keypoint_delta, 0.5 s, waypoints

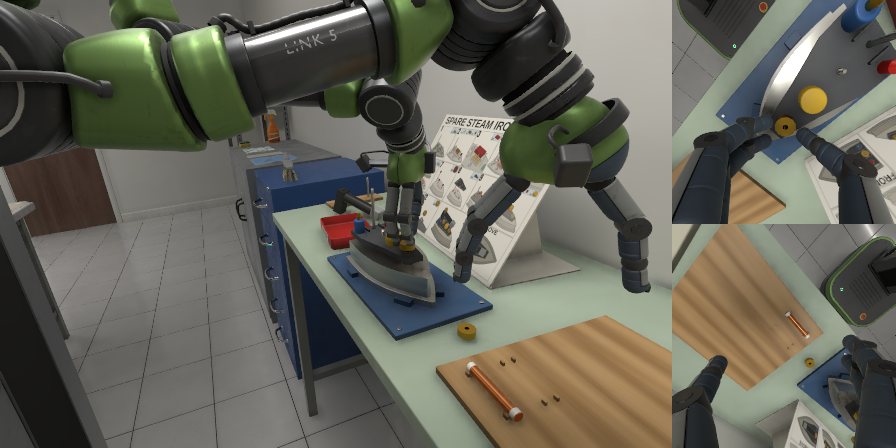R 181 171 299, 0 100 0, -94 0 33, 126, tips 0 -72 145, 12 71 147, -12 71 146. L 103 228 558, -1 100 -1, 50 1 87, 26, tips 0 22 145, 12 -21 146, -12 -20 146. Base. Camera 344, -3 35 94, 100 8 0

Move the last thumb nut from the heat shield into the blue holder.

R500500501495500501504500498t500501500i500501500m500500500 L499501503530500478475501524t500503500i500496500m500496500 B500500500
